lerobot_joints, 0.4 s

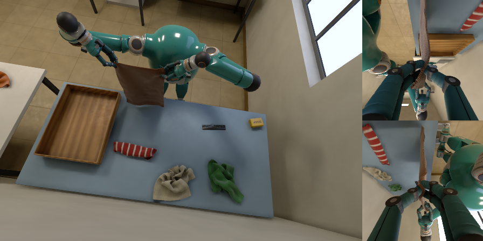R joints 81 99 -2 104 144 -108 -121, 322 -278 420, 2 54 -84, -100 -2 -3, 0, tips 0 -6 146, 12 3 146, -12 4 148. L joints 121 71 -48 127 -57 57 93, 314 -28 386, 2 -77 -64, 100 -1 4, 0, tips 0 7 146, 12 -4 147, -12 -4 147. Torso joints 412. Base. Camera 864 63 1117, -38 5 -92, -12 99 10
{"right_j1.pos": 80.9, "right_j2.pos": 98.5, "right_j3.pos": -2.0, "right_j4.pos": 104.4, "right_j5.pos": 144.4, "right_j6.pos": -108.0, "right_j7.pos": -121.4, "right_grip.pos": 0, "right_thumb_x.pos": 0.0, "right_thumb_y.pos": -6.3, "right_thumb_z.pos": 146.0, "right_index_x.pos": 11.5, "right_index_y.pos": 3.5, "right_index_z.pos": 146.5, "right_middle_x.pos": -11.5, "right_middle_y.pos": 3.7, "right_middle_z.pos": 147.8, "left_j1.pos": 121.2, "left_j2.pos": 70.5, "left_j3.pos": -48.1, "left_j4.pos": 127.4, "left_j5.pos": -56.9, "left_j6.pos": 57.2, "left_j7.pos": 93.2, "left_grip.pos": 0, "left_thumb_x.pos": 0.0, "left_thumb_y.pos": 6.5, "left_thumb_z.pos": 145.6, "left_index_x.pos": 11.5, "left_index_y.pos": -4.0, "left_index_z.pos": 146.6, "left_middle_x.pos": -11.5, "left_middle_y.pos": -3.7, "left_middle_z.pos": 146.9, "t1.pos": 411.7, "forward.pos": 0.0, "left.pos": 0.0, "turn_left.pos": 0.0}

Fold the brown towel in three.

{"right_j1.pos": 82.0, "right_j2.pos": 93.4, "right_j3.pos": -9.7, "right_j4.pos": 105.2, "right_j5.pos": 133.4, "right_j6.pos": -106.7, "right_j7.pos": -126.0, "right_grip.pos": 0, "right_thumb_x.pos": 0.0, "right_thumb_y.pos": 21.3, "right_thumb_z.pos": 128.9, "right_index_x.pos": 11.5, "right_index_y.pos": -16.8, "right_index_z.pos": 135.4, "right_middle_x.pos": -11.5, "right_middle_y.pos": -19.9, "right_middle_z.pos": 134.3, "left_j1.pos": 115.3, "left_j2.pos": 68.4, "left_j3.pos": -52.7, "left_j4.pos": 123.9, "left_j5.pos": -62.6, "left_j6.pos": 56.6, "left_j7.pos": 85.7, "left_grip.pos": 0, "left_thumb_x.pos": 0.0, "left_thumb_y.pos": -19.7, "left_thumb_z.pos": 129.5, "left_index_x.pos": 11.5, "left_index_y.pos": 16.7, "left_index_z.pos": 135.1, "left_middle_x.pos": -11.5, "left_middle_y.pos": 17.0, "left_middle_z.pos": 135.6, "t1.pos": 411.6, "forward.pos": 0.0, "left.pos": 0.0, "turn_left.pos": 0.0}
